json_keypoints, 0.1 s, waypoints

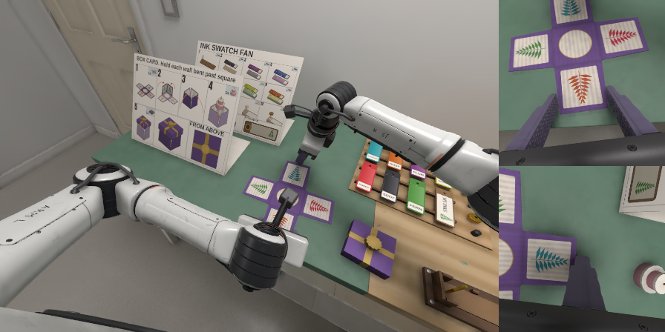R 623 -76 36, 27 10 -96, 93 -28 23, 0. L 381 -18 17, 56 -13 -82, -23 -97 0, 78. Base. Camera 148 13 490, 67 11 -73, 17 -99 0
{"right": {"points": [590.8, -88.1, 150.8, 613.7, -73.2, 33.5, 632.3, -78.9, 38.2]}, "left": {"points": [314.5, -2.0, 115.1, 369.9, -65.7, 16.7, 392.7, 29.8, 16.7]}, "base": [0.0, 0.0, 0.000]}

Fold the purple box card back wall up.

{"right": {"points": [560.6, -81.6, 192.9, 582.7, -65.6, 75.6, 601.3, -71.4, 80.0]}, "left": {"points": [316.7, -0.8, 112.7, 372.8, -62.5, 14.8, 395.3, 27.0, 14.7]}, "base": [0.5, -0.3, 0.001]}
